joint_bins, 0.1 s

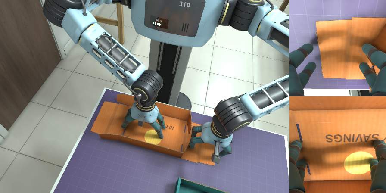R joints 108 10 -119 93 108 -65 -16, 436 1 13, 0 0 -100, 0 100 0, 112, tips 18 -66 131, 19 67 131, -19 66 131, -19 -67 131. L joints 98 53 -107 105 -83 82 -39, 445 222 24, -9 0 -100, 1 -100 0, 79, tips 19 47 131, 19 -48 131, -19 -48 131, -19 48 131. Torso joints 595. Base. Camera 787 74 677, -58 -13 -81, -28 96 5

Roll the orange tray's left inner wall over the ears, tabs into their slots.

128 128 128 128 128 128 128 232 128 128 128 128 127 128 128 128 128 128 128 128 129 123 127 130 125 124 136 181 128 128 128 128 128 128 128 128 128 128 128 128 129 128 128 128
